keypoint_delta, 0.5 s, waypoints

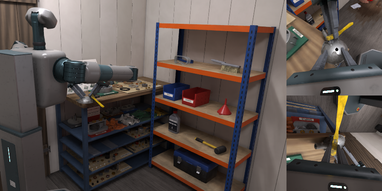R -387 551 1862, -59 81 1, -59 -42 -69, 21. L -462 564 1869, 66 76 -1, -2 1 -100, 58. Base. Camera 1470, 1 28 96, 100 -4 0

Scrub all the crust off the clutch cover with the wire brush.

R505508494487491484512508512 L501512502498502497498504497 B500500500
